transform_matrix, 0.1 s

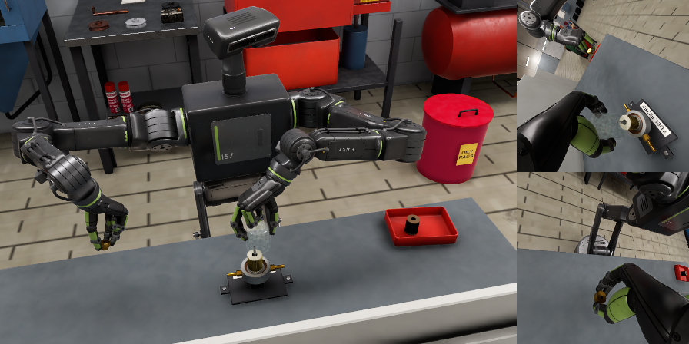R 343 -382 172, 31 -16 -94, -73 59 -34, 17, tips 15 30 124, 24 62 125, 6 62 125, -10 43 56, -22 42 51. L 414 -30 186, 32 -1 -95, 6 100 1, 47, tips 15 -15 124, 24 -77 125, 6 -78 125, -10 -43 56, -22 -42 51. Base. Camera 1215 -175 967, -79 15 -60, 21 98 -4
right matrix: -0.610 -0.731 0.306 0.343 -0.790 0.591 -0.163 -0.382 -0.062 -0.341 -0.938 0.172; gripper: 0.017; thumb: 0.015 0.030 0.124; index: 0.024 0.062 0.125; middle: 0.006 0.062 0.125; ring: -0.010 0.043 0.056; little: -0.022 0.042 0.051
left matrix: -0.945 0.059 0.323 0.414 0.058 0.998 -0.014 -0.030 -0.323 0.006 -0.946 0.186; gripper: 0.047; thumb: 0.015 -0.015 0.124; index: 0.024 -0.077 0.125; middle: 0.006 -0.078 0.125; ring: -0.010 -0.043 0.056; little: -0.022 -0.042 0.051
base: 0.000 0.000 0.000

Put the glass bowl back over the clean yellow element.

right matrix: -0.610 -0.731 0.307 0.343 -0.790 0.591 -0.163 -0.381 -0.062 -0.342 -0.938 0.172; gripper: 0.002; thumb: 0.016 0.043 0.120; index: 0.023 0.054 0.123; middle: 0.006 0.057 0.123; ring: -0.010 0.043 0.055; little: -0.021 0.041 0.052
left matrix: -0.942 0.074 0.327 0.410 0.070 0.997 -0.024 -0.039 -0.327 0.000 -0.945 0.153; gripper: 0.032; thumb: 0.017 -0.035 0.121; index: 0.023 -0.066 0.123; middle: 0.006 -0.068 0.123; little: -0.022 -0.042 0.050
